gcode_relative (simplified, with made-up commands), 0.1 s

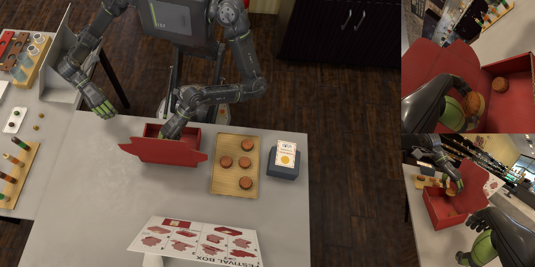R 428 -183 955, -3 32 -95, 63 74 23, 57, tips 15 11 124, 21 83 125, 4 83 125, -12 83 121, -27 85 109. L 490 102 908, 31 7 -95, -75 63 -20, 50, tips 15 -16 125, 23 -81 125, 6 -80 125, -10 -42 56, -22 -42 51. Base. Camera 917 401 2011, -41 -16 -90, -29 96 -4

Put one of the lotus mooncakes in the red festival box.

T1 G91 G1 X0.0 Y0.0 Z0.0 A0.0 B0.0 C0.0 S57.0
T2 G91 G1 X2.1 Y-4.2 Z-5.4 A0.0 B0.0 C0.0 S34.9
